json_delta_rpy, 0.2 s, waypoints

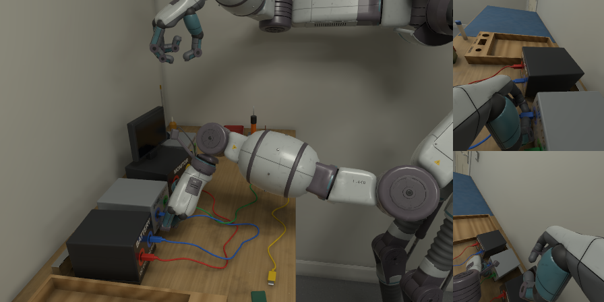R 802 -22 423, -1 0 -100, 97 24 -1, 11, tips 24 36 133, 26 80 135, 9 54 92. L 875 99 41, 50 -35 -79, -18 -94 31, 0, tips 21 -45 132, 28 -70 135, 9 -56 79. Base. Camera 798 870 594, -11 -90 -43, -99 14 -3

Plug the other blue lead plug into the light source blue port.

{"right": {"position": {"x": 0.5, "y": -0.5, "z": -1.1}, "rotation": {"roll": 0.0, "pitch": 0.1, "yaw": 0.0}, "grip": 0.10, "thumb": {"thumb_x": -0.2, "thumb_y": -0.6, "thumb_z": 0.0}, "index": {"index_x": 0.1, "index_y": 0.1, "index_z": -0.6}, "middle": {"middle_x": 0.0, "middle_y": 0.2, "middle_z": -0.3}}, "left": {"position": {"x": -13.7, "y": 1.2, "z": -0.2}, "rotation": {"roll": 0.2, "pitch": 0.6, "yaw": -0.2}, "grip": 0.03, "thumb": {"thumb_x": -0.2, "thumb_y": 4.9, "thumb_z": -0.4}, "index": {"index_x": -0.6, "index_y": -4.2, "index_z": -0.5}, "middle": {"middle_x": 0.0, "middle_y": 1.0, "middle_z": 0.6}}, "base": {"forward": -0.4, "left": 0.2, "turn_left": 0.0}}
